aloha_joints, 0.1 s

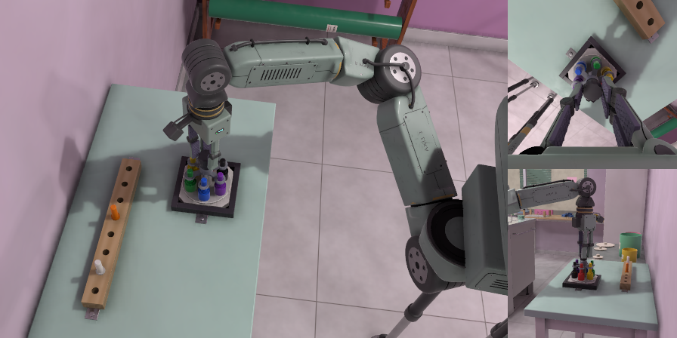R joints 65 118 -77 89 119 -102 163, 706 -121 127, 0 0 -100, 73 -69 0, 31. Torso joints 545. Base. Camera 558 535 1054, 4 -57 -82, -98 -17 7
[1.136, 2.067, -1.344, 1.551, 2.073, -1.779, 2.851, 0.26, 0.545, 0.000, 0.000, 0.000]

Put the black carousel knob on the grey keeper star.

[1.136, 2.064, -1.346, 1.550, 2.070, -1.777, 2.846, 0.18, 0.544, 0.000, 0.000, 0.000]
